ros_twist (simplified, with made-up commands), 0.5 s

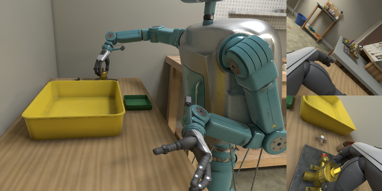R 511 -527 75, -1 -1 -100, 67 75 -1, 45, tips 15 17 124, 21 77 125, 4 77 125. L 362 400 78, 88 46 -13, 47 -87 17, 96, tips 15 12 123, 21 -106 124, 4 -106 125. Base. Camera 522 797 390, -19 -93 -33, -98 18 4

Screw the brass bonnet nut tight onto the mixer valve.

right_twist: {linear: {x: 0.001, y: 0.005, z: 0.001}, angular: {x: 0.00, y: 0.01, z: -1.61}}
right_gripper: {position: 0.030}
right_thumb: {thumb_x: 0.000, thumb_y: 0.000, thumb_z: 0.000}
right_index: {index_x: 0.000, index_y: 0.000, index_z: 0.000}
right_middle: {middle_x: 0.000, middle_y: 0.000, middle_z: 0.000}
left_twist: {linear: {x: 0.000, y: 0.000, z: 0.000}, angular: {x: 0.00, y: 0.00, z: 0.00}}
left_gripper: {position: 0.096}
left_thumb: {thumb_x: 0.000, thumb_y: 0.000, thumb_z: 0.000}
left_index: {index_x: 0.000, index_y: 0.000, index_z: 0.000}
left_middle: {middle_x: 0.000, middle_y: 0.000, middle_z: 0.000}
cmd_vel: {linear: {x: 0.000, y: 0.000}, angular: {z: 0.000}}
